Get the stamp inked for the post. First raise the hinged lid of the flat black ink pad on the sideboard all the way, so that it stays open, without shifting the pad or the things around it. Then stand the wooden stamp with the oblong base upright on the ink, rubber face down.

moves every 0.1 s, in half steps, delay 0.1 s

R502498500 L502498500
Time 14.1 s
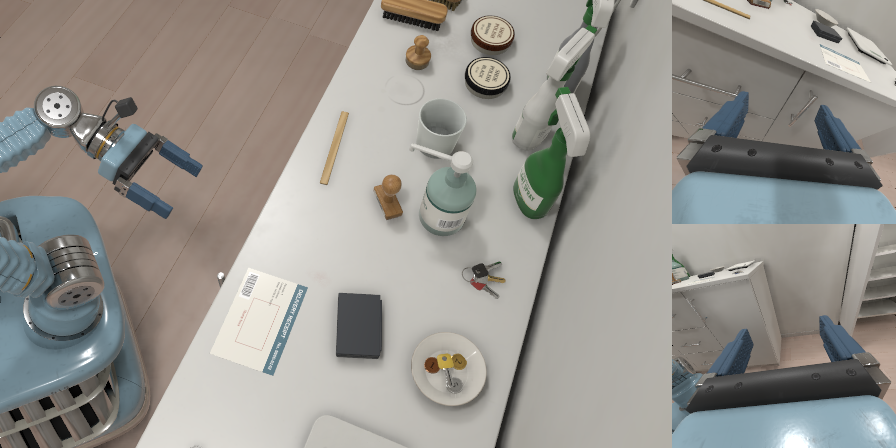C561 R298735276594513468468499405094e255727374 L449737398584537460465481408094e341730370

R502492502 L502494502
R502480502e500484500 L500482502e500484500
R500464502e500466500 L500466502e500466500
R500452500e500456500 L502454500e500456500
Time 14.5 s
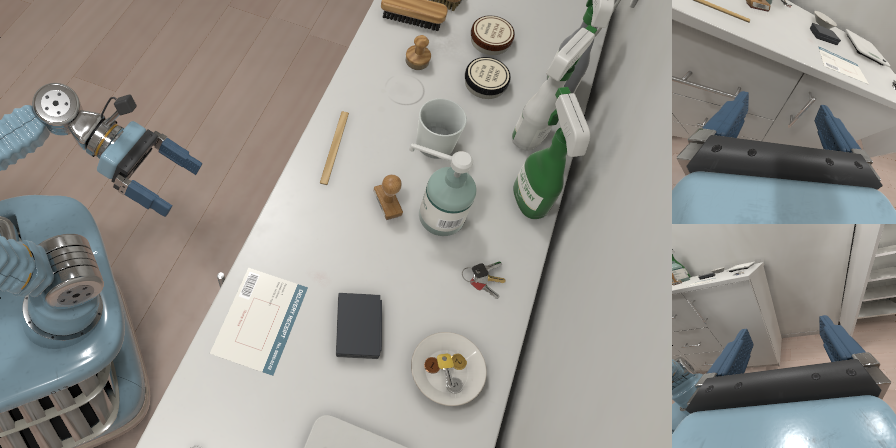C561 R298733276594513468468499405094e255726374 L449735398584537460465481408094e341729370

R500446500e500456500 L502448500e502456500
R502448500e500458500 L500448500e502456500
R502450502e500456500 L500452502e500456500
R502454502e500456500 L502454502e500456502
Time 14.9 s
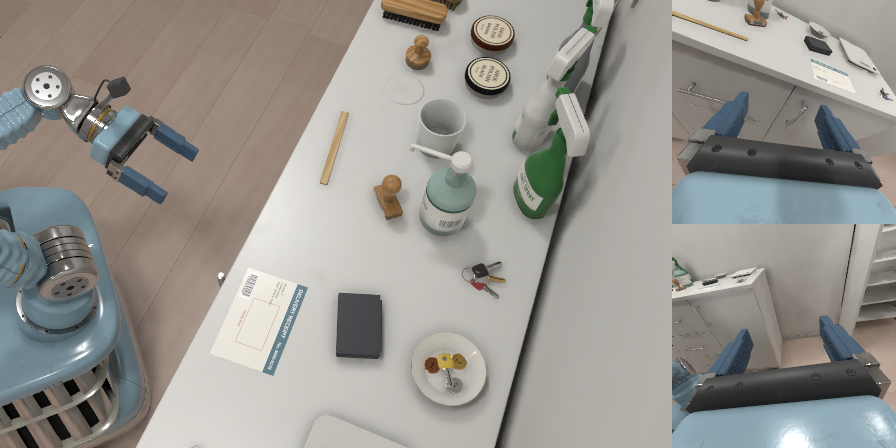C561 R298722276594513468468499405094e255717374 L449724398584537460465481408094e341720370

R500456500e500456500 L502458502e500456500
R500456500e500458500 L502458500e500458500
R502460500e500458500 L500460500e498460500
R502472502e500462500 L500472500e496462500
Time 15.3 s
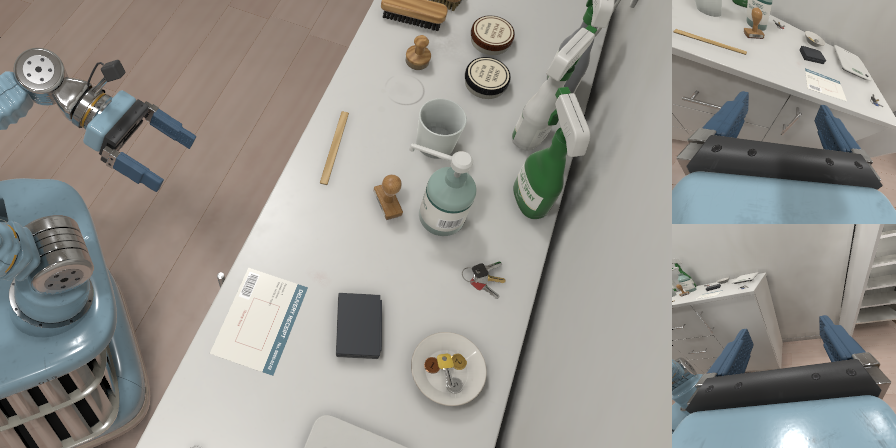C561 R298713276594513468468499405094e255708373 L449716398584537460465481408094e341711370

hold
hold
hold
hold
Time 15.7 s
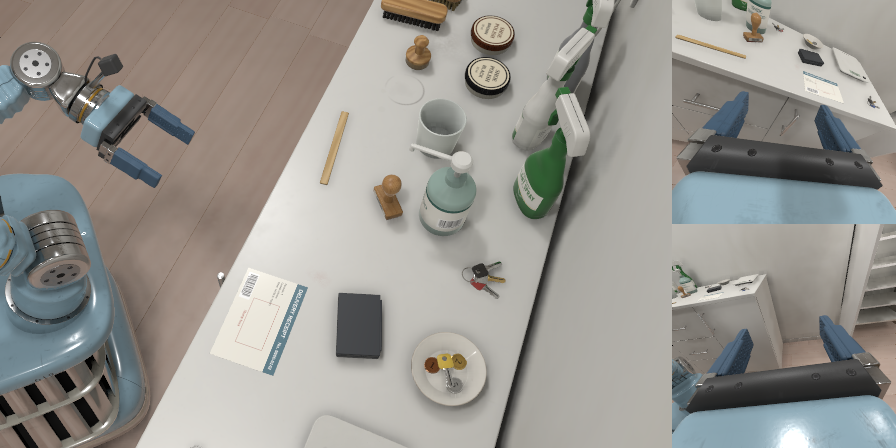C561 R298711276594513468468499405094e255703374 L449714398584537460465481408094e340706370

hold
L536494468502514500500
L570492434506528500500
L587494419506536500500
L583494419506536498500e567462554
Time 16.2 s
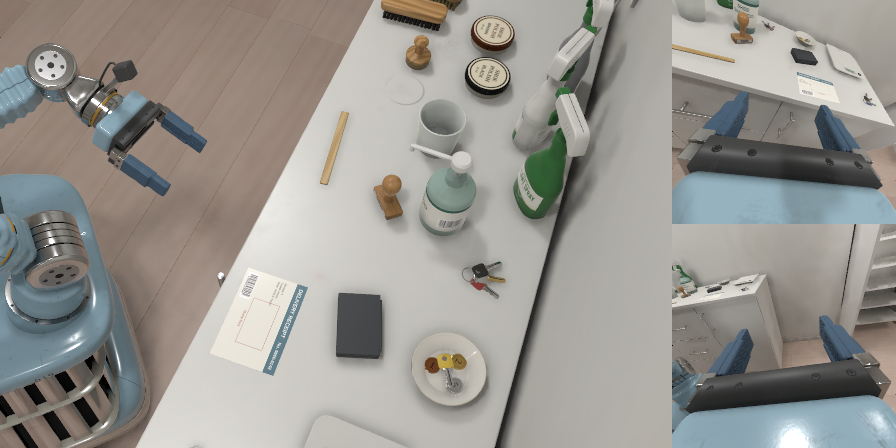C561 R298711276594513468468499405094e255703374 L456713391580538453456483412094e344703374

L583492419506536496500e577464551
L583492419506536496500e587468549
L583492421506536496500e597474548
L583492421504536496500e604480544
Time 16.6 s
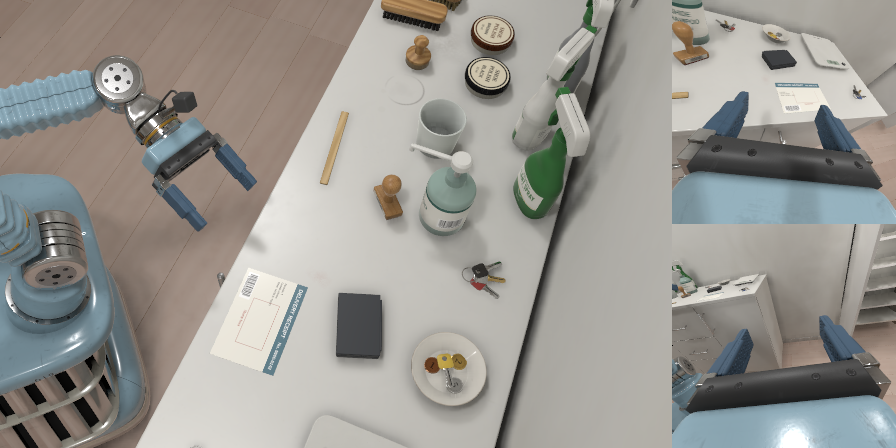C561 R298711276594513468468499405094e255703374 L473712374565540436435487425094e360695385

R500496500 L583492419504536496500e614488541
L581492423504536496500e618496537
L581490423504536494500e626506533
L581492423504536494500
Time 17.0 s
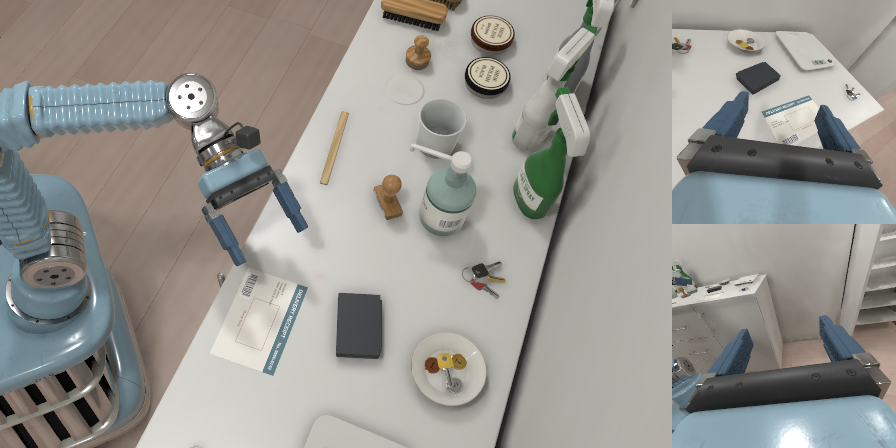C561 R298711276594513468468499405094e255703374 L490711357547543423417492445094e384693393

L581496421502536494500
L581500423502536494500
L578510426502534494500
L574520430502534494500
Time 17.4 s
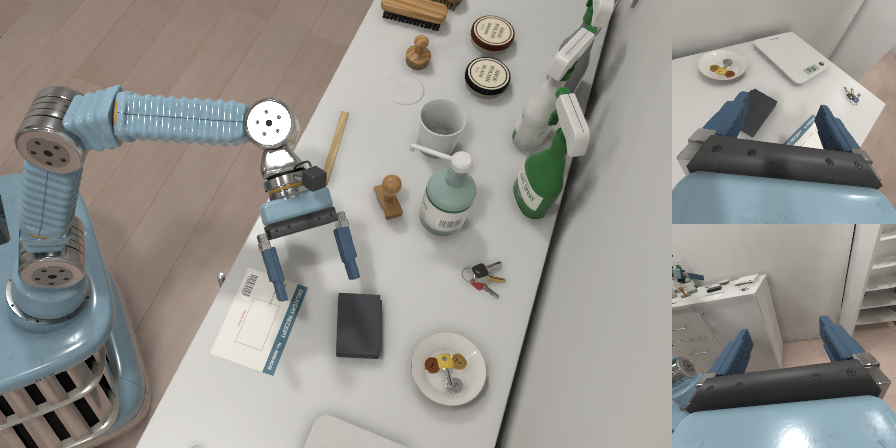C561 R299711276594513468468499405094e255703374 L507711341527544415405496468094e413699399

L557526445500526494500
L538524464500518496500
L517512483
L506502494500502498500
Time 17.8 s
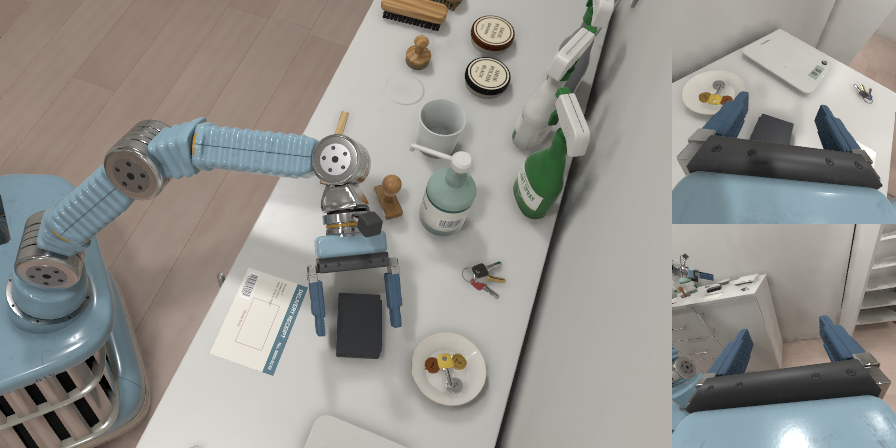C561 R299711276594513468468499405094e255703374 L519716329511546412401499488094e439714397

hold
hold
L498496502
hold
L498512496500500500488
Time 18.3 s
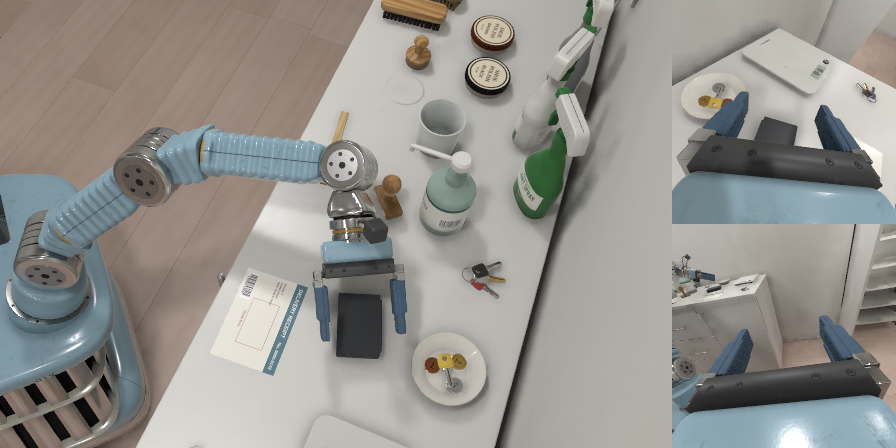C561 R299711276594513468468499405094e255703374 L520717328510546412401500489094e441716396

L497544484
L497558482
L497550490
L498530498
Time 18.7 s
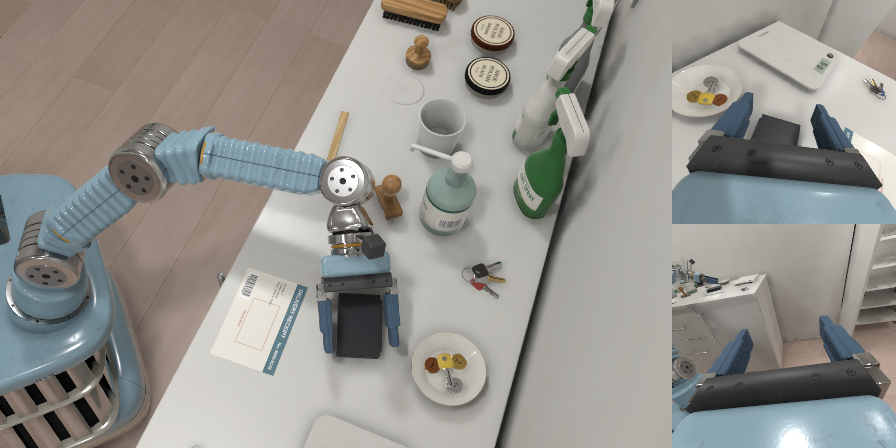C561 R299711276594513468468499405094e255703374 L520725326510546412401500489082e439714397

L498512500
hold
hold
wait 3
L496492502
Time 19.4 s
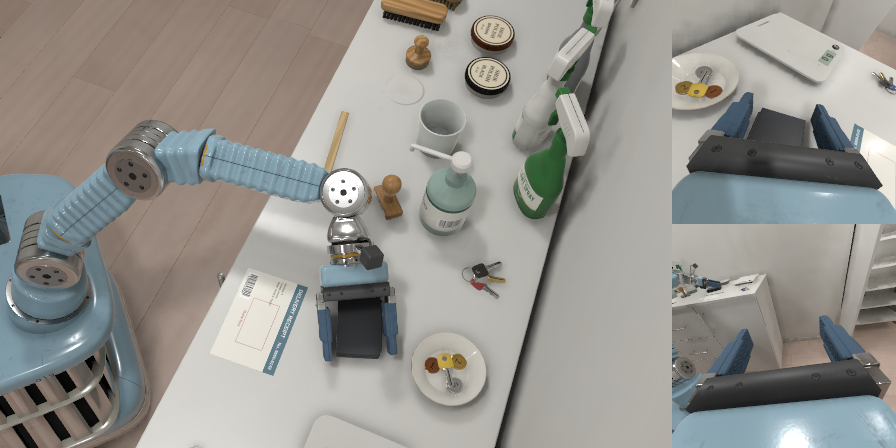C561 R299711276594513468468499405094e255703374 L520729325510546412401500489082e438714398

hold
hold
hold
L500498500
L502498498500500500497
